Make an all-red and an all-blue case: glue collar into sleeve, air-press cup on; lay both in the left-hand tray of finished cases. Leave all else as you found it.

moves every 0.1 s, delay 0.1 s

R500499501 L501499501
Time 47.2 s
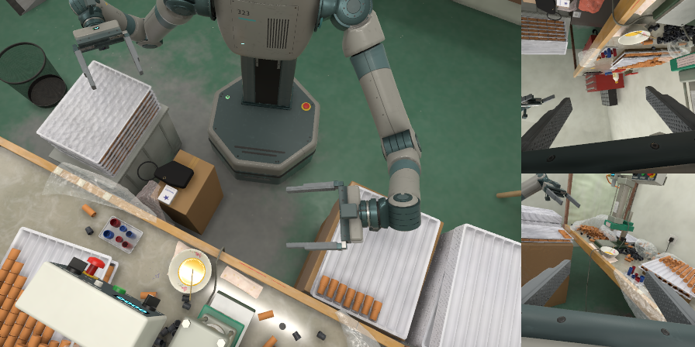C570 R397731403543518411411488455128e392792499 L518725300405531502498502400128e608754361

R500498501 L501497501
R500493501e499494499 L501493501e499494500
R501487501e500488499 L500487501e499488500
R501480501e501480499 L500480501e499480500
R501474501e499475500 L500474501e499475500
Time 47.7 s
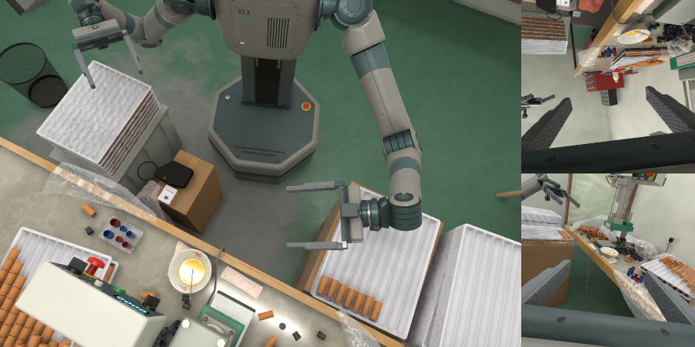C570 R397729403543518411411488455128e392791498 L518723299405531502498502400128e608753361

R500468501e495470500 L501468501e499471498
R500467501e494470499 L501467501e499470498
R500469501e496471499 L501469501e500471499
R501470501e498472499 L500470501e500472499
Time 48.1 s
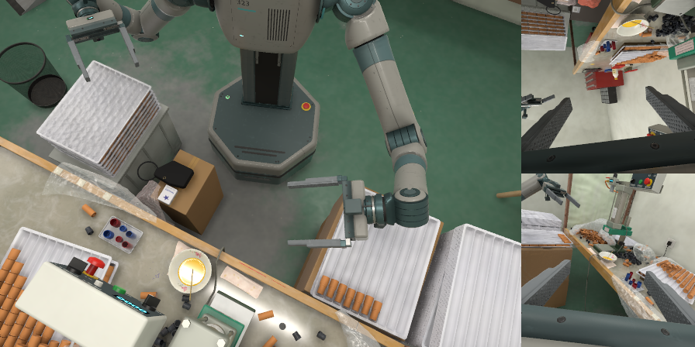C570 R397720403543518411411488455128e391781498 L518713299405531502498502400128e608744361

R501472501e500473500 L500472501e500473500
R501472501e500473500 L500472501e499473500
R501473501e500473499 L501472501e499473500
R500472501e499473499 L501472501e499473500
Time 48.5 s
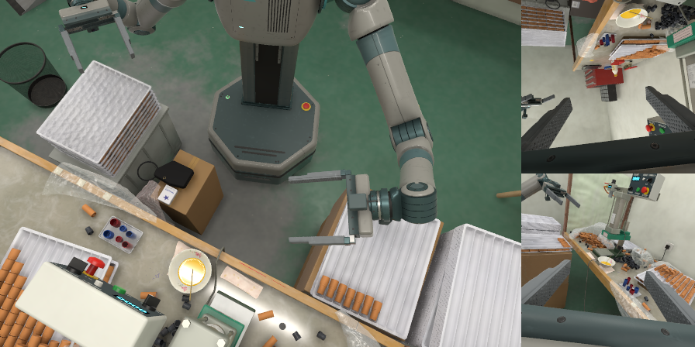C570 R397710403543518411411488455128e390772498 L518704300405531502498502400128e608734361

R500472501e499473499 L501471501e499473500
R500472501e499473499 L500472501e499473500
R501473501e500474499 L500472501e500473500
R501473501e501474499 L500474501e500474500
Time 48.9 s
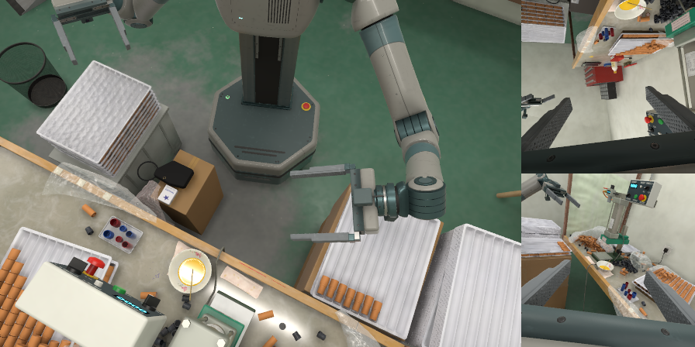C570 R397701402543518411411488455128e390763498 L518694299405531502498502400128e608725361

R501472501e500473499 L501472501e500473500
R501472501e500473500 L501472501e499473500
R501472501e500473500 L501472502e499473500
R500474501e502474500 L501474502e499474500
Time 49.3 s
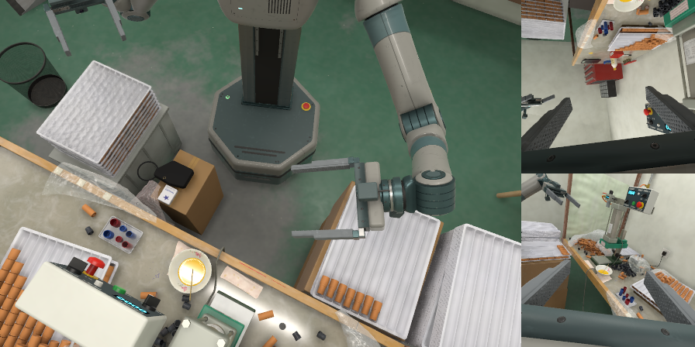C570 R397692402543518411411488455128e390754498 L518686299405531502498502400128e608716361

R500478501e506477500 L501478502e500476502
R500484501e507483500 L501484501e500482502
L500491501
hold
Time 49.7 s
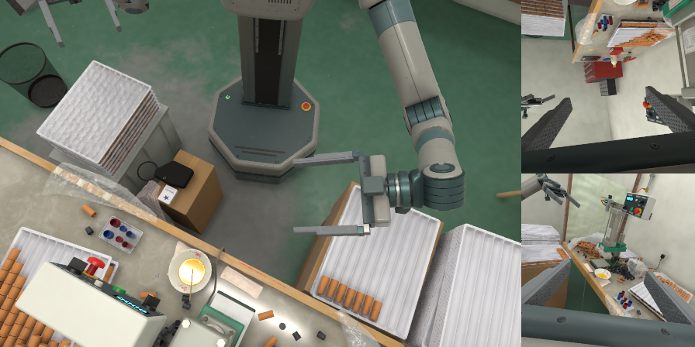C570 R397685402543518411411488455128e392746499 L518678300405531502498502400128e608708361

hold
hold
L501498501
R501498502
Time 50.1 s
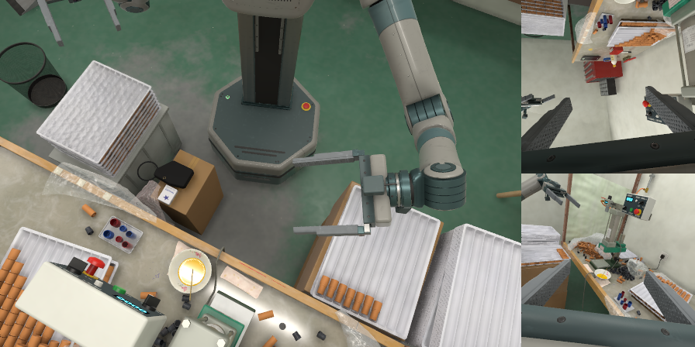C570 R397684402543518411411488455128e392745499 L518677299405531502498502400128e608707361

hold
R500500498501500500500 L500499501496499499500
R499504491503501501500 L499501501490496497500
R496509479506501501460 L497505502478492494460
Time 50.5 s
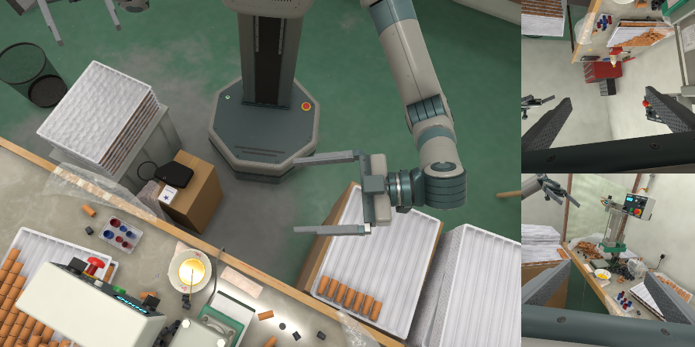C570 R397685401542519411411488455128e392745498 L518677299405532500500498400128e608707362

R493516466510502502460 L495510501463487490460
R491521456513503502460 L494515501451484487460
R489525449516504503460 L493519501442482485460
R489525447516504503462 L493519502438483484460
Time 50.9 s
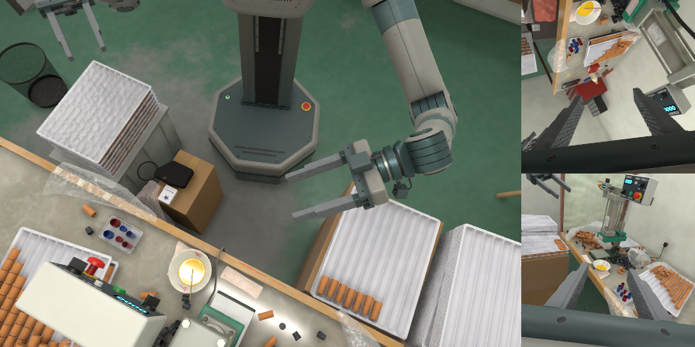C570 R395690390540529413411492456052e385741495 L516682299411537472511458410070e613712367

R488525446516504504500 L493517503437483484477e501552545
R488525447516504504500 L493515505437484484500
R488525448516504504500 L492514507439484484500
R490527450515504503500 L493514508439484483500
